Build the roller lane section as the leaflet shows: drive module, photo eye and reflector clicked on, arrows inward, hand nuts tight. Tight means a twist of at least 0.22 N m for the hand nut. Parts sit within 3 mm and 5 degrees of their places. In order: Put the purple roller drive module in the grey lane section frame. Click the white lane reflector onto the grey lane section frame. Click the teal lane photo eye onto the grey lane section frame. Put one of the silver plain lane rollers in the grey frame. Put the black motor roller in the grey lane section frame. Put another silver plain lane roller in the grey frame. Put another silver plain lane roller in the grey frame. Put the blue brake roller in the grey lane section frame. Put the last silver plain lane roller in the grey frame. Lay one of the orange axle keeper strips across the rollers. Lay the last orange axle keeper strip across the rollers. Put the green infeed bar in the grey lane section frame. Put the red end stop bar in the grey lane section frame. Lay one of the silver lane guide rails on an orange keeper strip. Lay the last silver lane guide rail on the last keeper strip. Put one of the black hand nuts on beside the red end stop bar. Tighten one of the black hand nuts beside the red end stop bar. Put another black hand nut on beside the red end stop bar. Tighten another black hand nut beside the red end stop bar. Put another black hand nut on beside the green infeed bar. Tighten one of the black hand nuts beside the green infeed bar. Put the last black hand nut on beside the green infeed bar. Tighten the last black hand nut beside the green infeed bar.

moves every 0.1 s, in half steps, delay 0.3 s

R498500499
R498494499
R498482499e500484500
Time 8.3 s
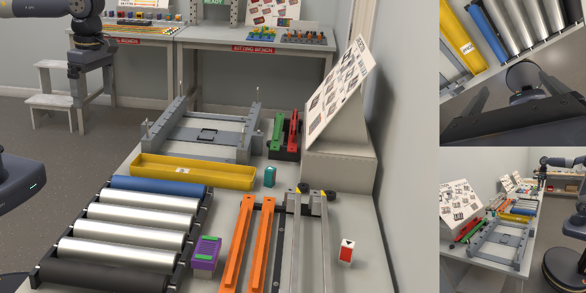C525 R424600521499600500462500407110e342538542

R498468499e500466500
R500456500e500456500
R498448499e500458500
R498448499e500458500
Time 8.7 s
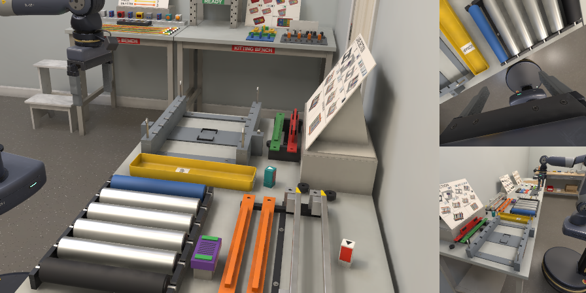C525 R424597521499600500462500407110e342537542

R498456499e500458500
R498458499e500458500
R498458499e500458500
R498458499e500458500
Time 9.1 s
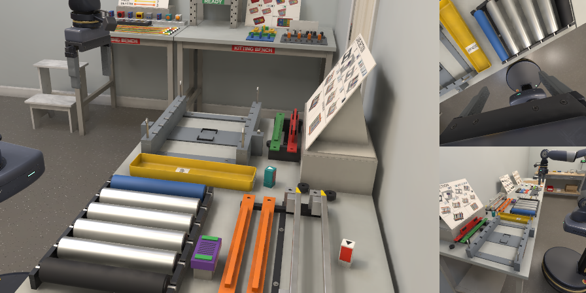C525 R424587521499600500462500407110e342528542

R498460499e500458500
R498462499e500458500
R500470500e500458500
R500484500e500474500
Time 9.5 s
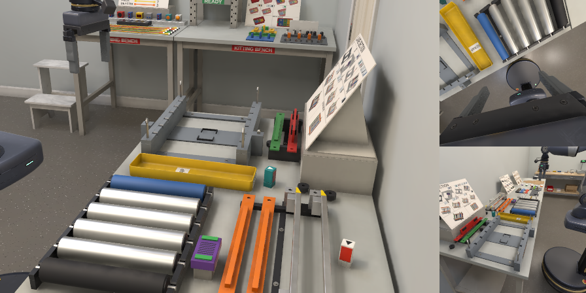C525 R424578521499600500462500407110e342519542

hold
hold
hold
hold
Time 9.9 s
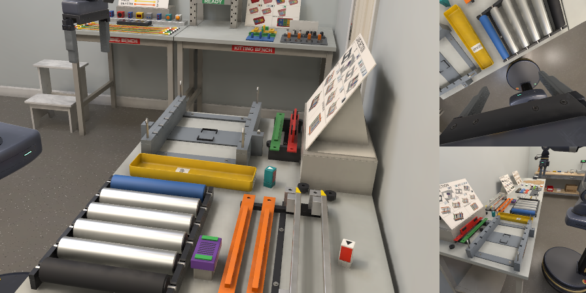C525 R424573521499600500462500407110e342511542

B502500501
B510502505
B522504512
B536507519
B547509525
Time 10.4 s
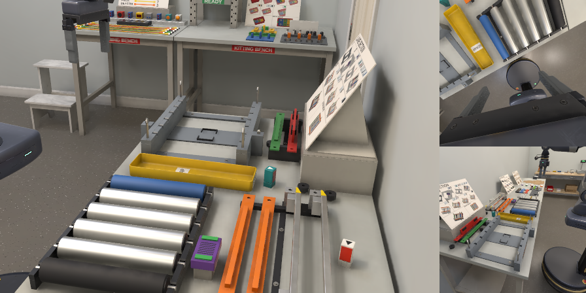C525 R424573521499600500462500407110e343511542

B554511529
B559512532
B562512534
B561512534
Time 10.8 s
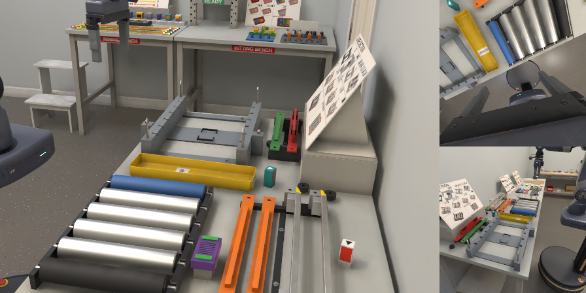C525 R439573524499600500467500406110e357511541

B556511531
B549510526
B541508522
B529506516
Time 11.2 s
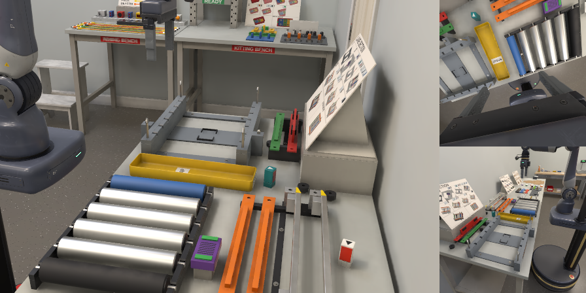C525 R465573531499600500476500403110e384511541

B515503509
hold
hold
hold
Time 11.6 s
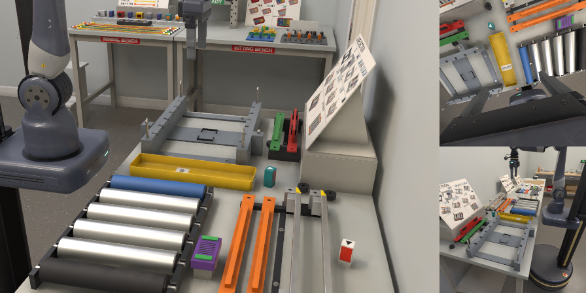C525 R486573539499600500483500401110e402511542

hold
hold
hold
R499512479501506503460
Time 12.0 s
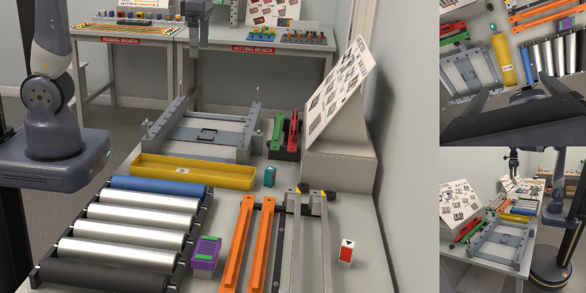C525 R488573540499600500484500401110e404511542

R502528459500514504460
R504544440502520505460
R504554427503528508500
R503562413504538511500
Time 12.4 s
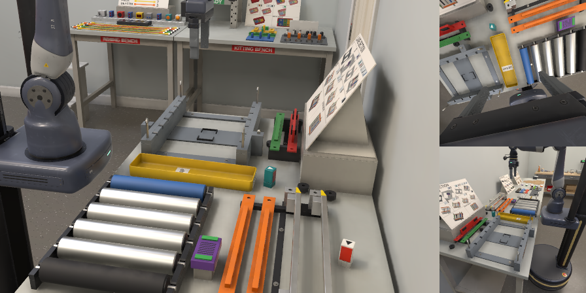C525 R488574538498600500482500402110e404511542

R504568407503544512460
R505570405505548513460
R504568407507550512500
R504570407510552511500
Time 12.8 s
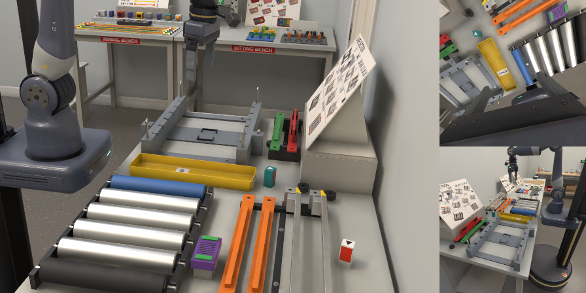C525 R489585523493600503462500407097e411513538

R506570408510554511500
R508568409511554510500
R506570408514556509500
R506568408514554507500
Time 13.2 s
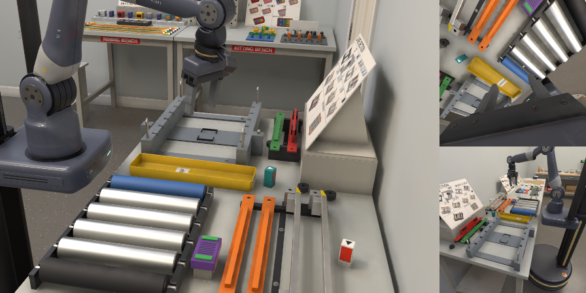C525 R490601503486598514431500428061e424519527

R509568409514552504500
R509570409514552504500
R509570409514548502500
R510572412511542501500
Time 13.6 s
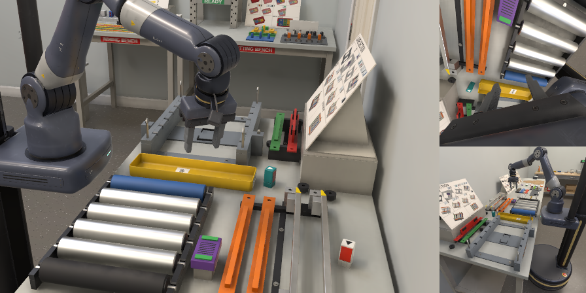C525 R492614486487595527410499457057e434529511

R509574416509538500500
R508572426508532497500
R507566442506522496500
R505556460503514499500
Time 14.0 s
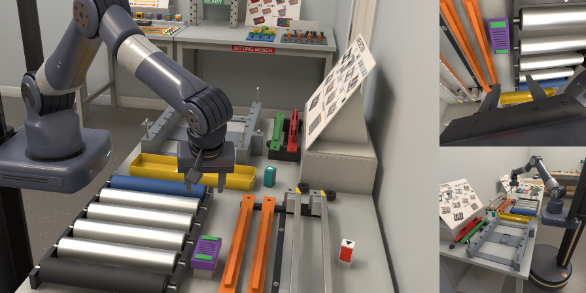C525 R494632463498591542400499497057e439544493

R503542479500508500500
R499522493
R498506499
hold
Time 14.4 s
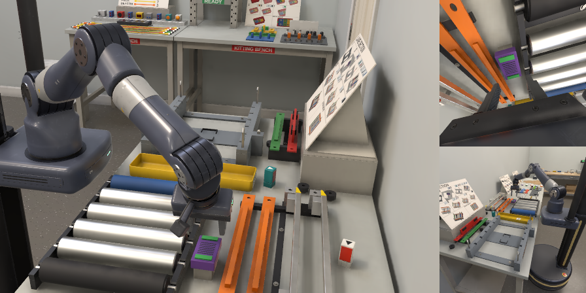C525 R496646450506588546401499515057e441559482

R499498502
hold
hold
R498496504
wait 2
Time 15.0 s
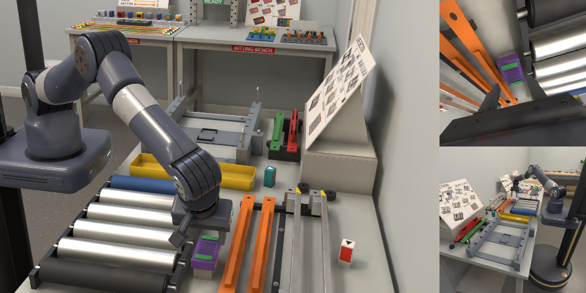C525 R496649449507589546401499517057e442561480

hold
R497508505501500498500
R497520512
R498532514
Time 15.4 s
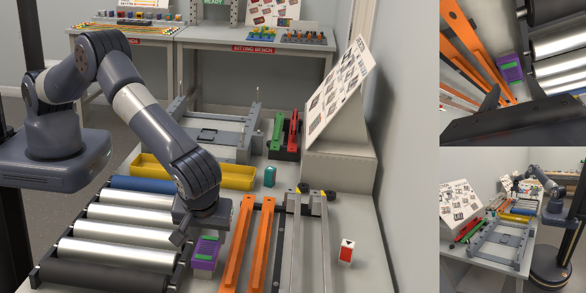C525 R496649449507589546401499517057e442561481

R500536513
R500534509
R499526506
R498512504
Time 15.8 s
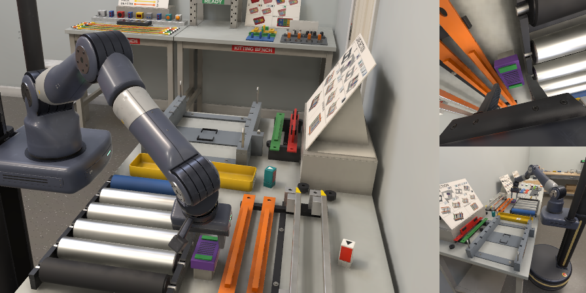C525 R496653451508588546401500517057e442562481

R498502504
hold
hold
R497498501500500500460
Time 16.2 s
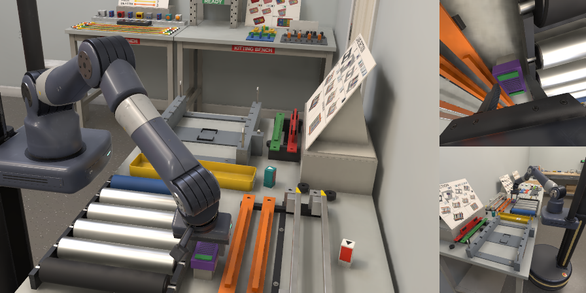C525 R496659452508588546401500517057e443564480

R497498501500500500460
R497498501500500500460
R500498500500500500490
R499494502500500500490
R499474506500498500490
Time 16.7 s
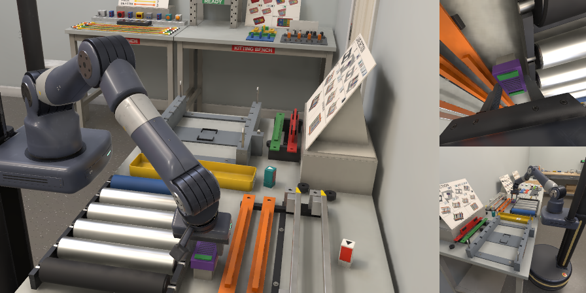C525 R496659453508588546401500517050e443564480

R497450516500496500500
R496438542500488500500
R493438572500476500500
R493452600500464500500
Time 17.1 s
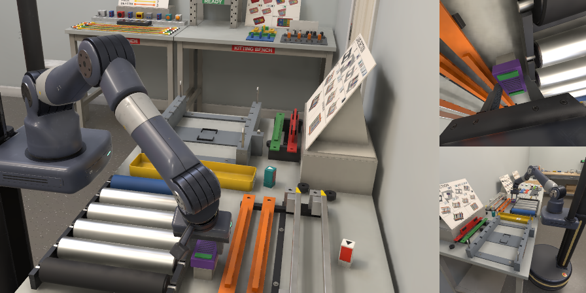C525 R496657453507588546401500516049e443563481

R490470619502454501500
R489486627502448501500
R489496627500444500500
R489502627500440500500
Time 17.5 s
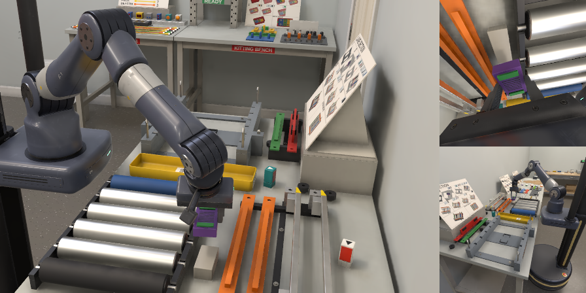C525 R495645467500588547400500500049e443550490

R491504624502438501500
R489504623502434501500
R490504621500434500500
R490504621500432500500
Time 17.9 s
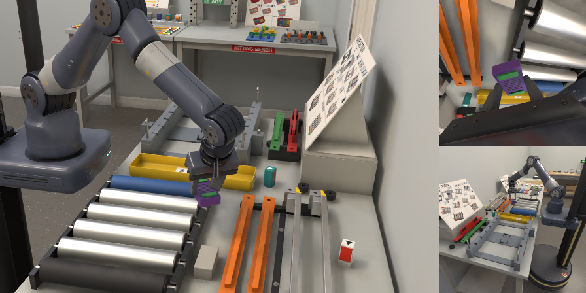C525 R493644490483588544406500465049e447542506

R491504617500430500500
R491506617500430500500
R492506616502430501500
R494504612503430499500
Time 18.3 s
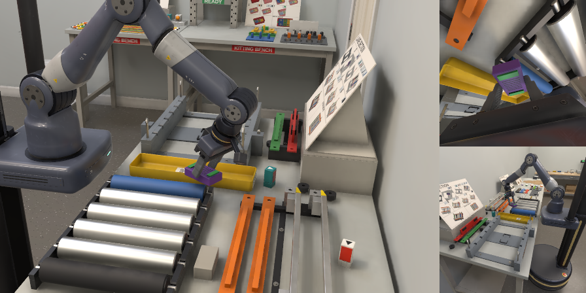C525 R491645520462588528440500420049e451539523

R494504612501430498500
R496504613500432500500
R497504616500430500500
R498506618500430500500
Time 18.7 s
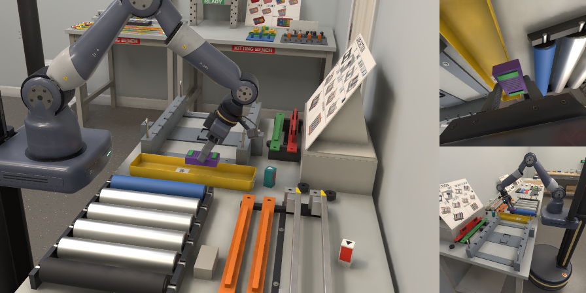C525 R490647542453588508483500401049e454538543

R498506618503432499500
R498506616503436499500
R500504617500436500500
R501504620500438500500
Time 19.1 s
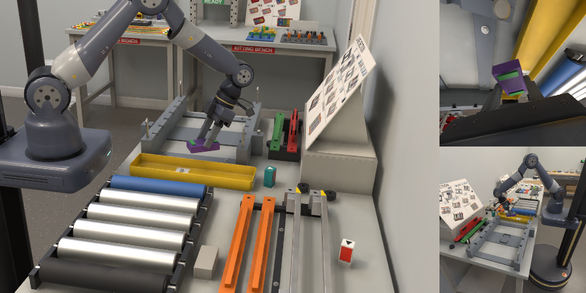C525 R490648571457588480542500409049e453541563

R501506620503442499500
R499510619503446499500
R500514617500450500500
R501520606500458500500
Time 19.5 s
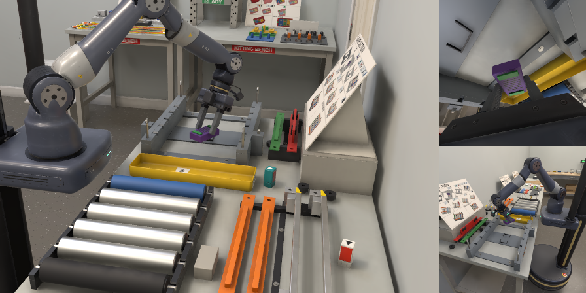C525 R490650593469588464576500435049e450547582

R500526590501468498500
R500532562501480498500
R499532535500488500500
R499520515502494501500
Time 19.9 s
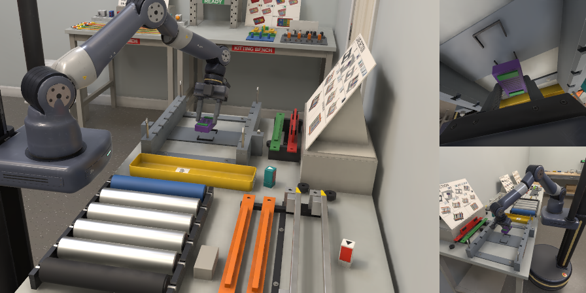C525 R490653622486588455596501473049e446557598

hold
R499498497
hold
hold
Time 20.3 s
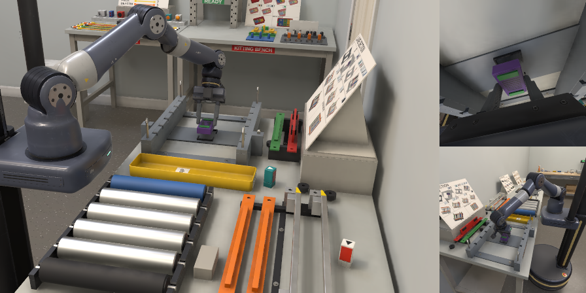C525 R491660632492588454599501484049e445566605

hold
R497498496
R498498495
hold
hold
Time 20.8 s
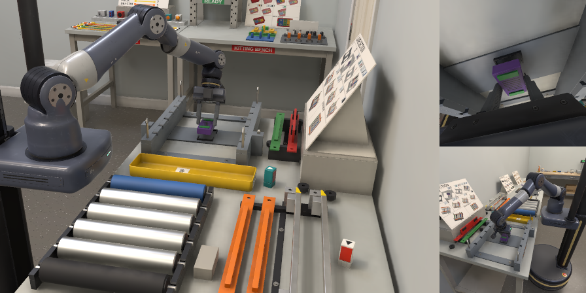C525 R491660632492588454599501484049e445566605

hold
R504508497
R507518494498500499500
R504524495
R499522497
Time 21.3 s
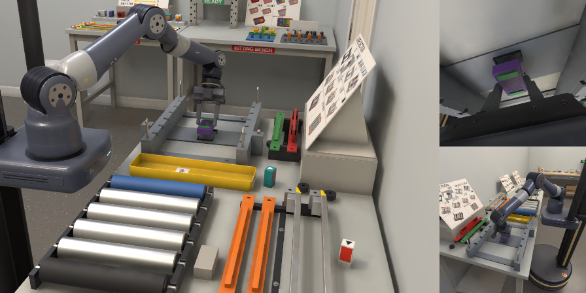C525 R491660631492588454599501484049e445565604

R499512497
R499510497
hold
hold
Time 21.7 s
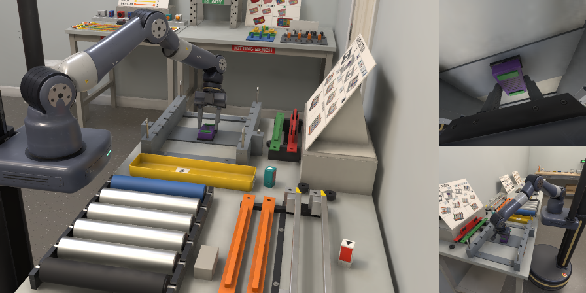C525 R492664631492588453599500483049e447569605

R497512496
R498516495
R498516495
R498514495
hold
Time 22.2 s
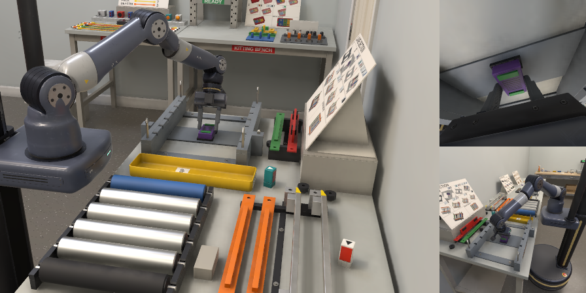C525 R492664631492588453599500483049e447569605

R498514495
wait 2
R497504496
R499496497
R499494497
hold
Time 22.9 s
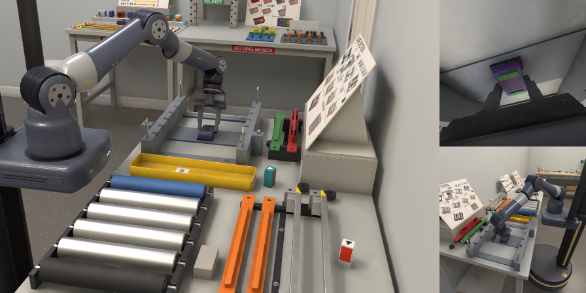C525 R492665631492588453599501484049e447570605

hold
R499494497500500500511
hold
hold
hold
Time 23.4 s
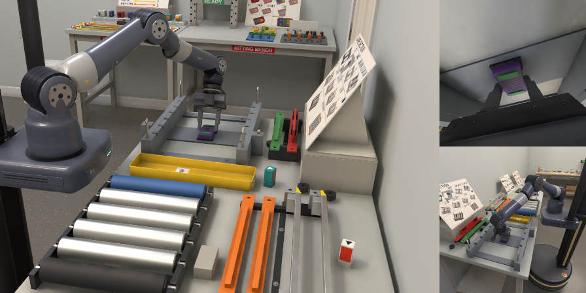C525 R492665631492588453599501484049e447569605

R498486499
R500462496501502498500
R512440479503506499500
R528430455505510498500
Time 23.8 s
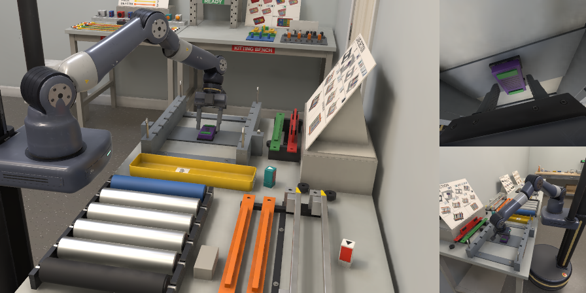C525 R492664631492588453599501484060e447569605

R543436432510516498500
R555452415515522496500
R566470403518526495500
R570484398519530493500
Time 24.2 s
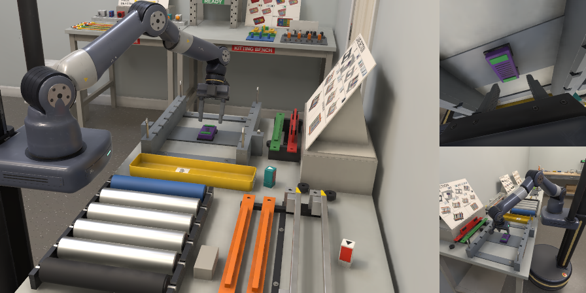C525 R495653626491589456598500480060e447561600

R570494398518532491500
R571498396519536489500
R571498396519538487500
R570498398520538485500
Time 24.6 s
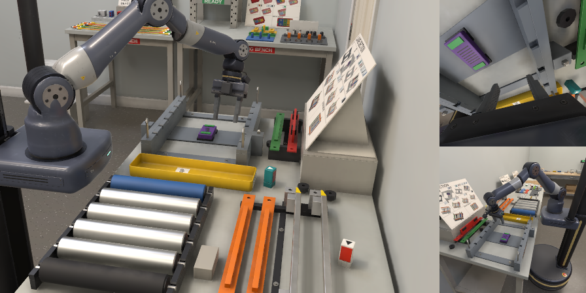C525 R508646607487594469592500462060e453552584

R567500395521538483500
R566500392520540481500
R564498391516542479500
R560496391515542478500
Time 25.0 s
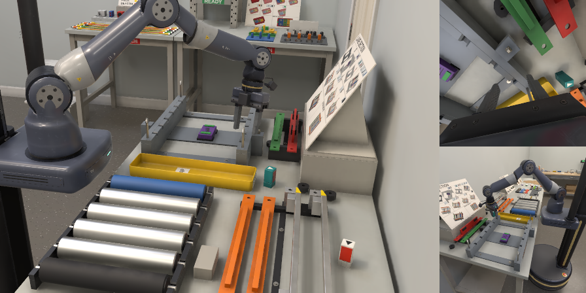C525 R524646585489599487578500438060e459549568

R558496386514542475500
R555496382515542474500
R553496381513542473500
R550496380508542473500
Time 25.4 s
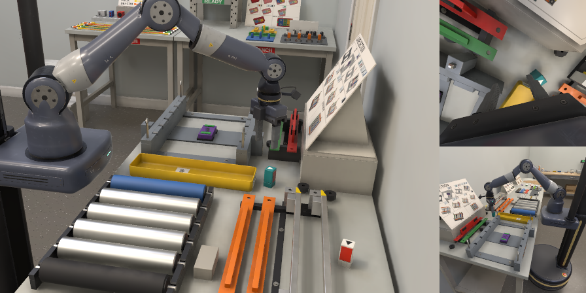C525 R539647562502600501555500417060e462549552

R546496378506540474500
R543496375504540473500
R541496371501540474500
R534496375498538475500
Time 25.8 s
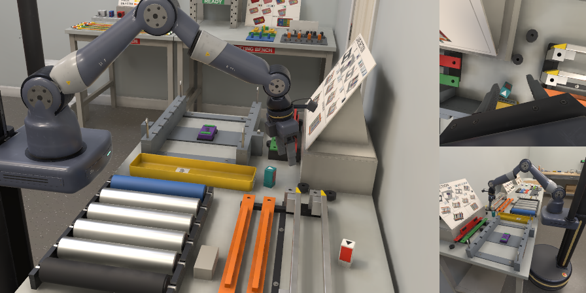C525 R551646536523597506526500403060e463549538

R533496372498538475500
R532494371498536477500
R531498369495534478500
R531500369494530480500
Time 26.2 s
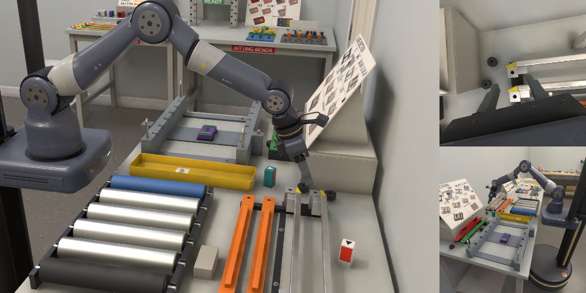C525 R560646509542591498497500400060e463551526

R526504378493526481500
R524508392494524484500
R518516414494518489500
R513524440494512493500
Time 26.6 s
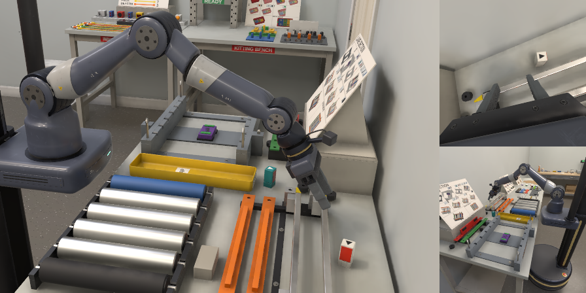C525 R567646481553583484472500404060e464559516

R507522466497506496500
R502510490499502497500
R498500499
hold
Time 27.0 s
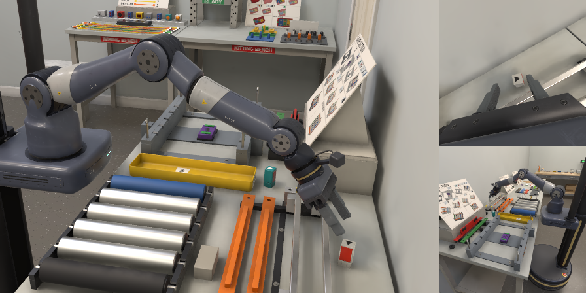C525 R571649462557578474459500409060e466569508

hold
hold
hold
R498498504
hold
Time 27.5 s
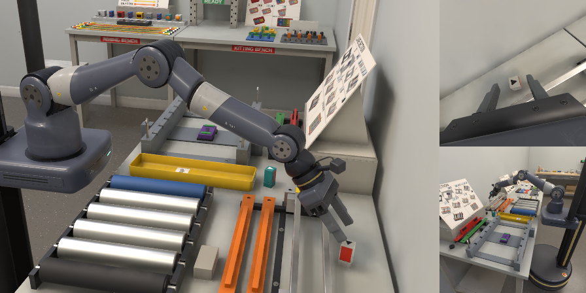C525 R572651460558577473458500409060e467571507

R498498504
hold
hold
R502512496500504500482
R506526492499508502500
